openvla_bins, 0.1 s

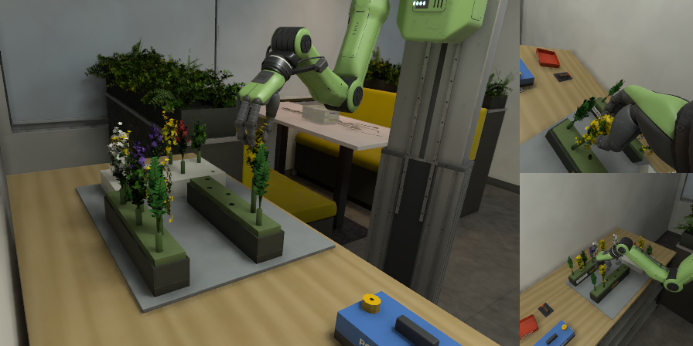R -7 -71 782, -13 95 29, -58 17 -80, 35, tips 15 22 124, 24 71 125, 7 71 125, -10 40 64. Base. Camera 439, 6 -94 -33

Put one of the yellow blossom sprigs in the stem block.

128 135 130 128 128 128 43 128 131 127 128 126 128 128 127 128 128 128 128 128 128 128
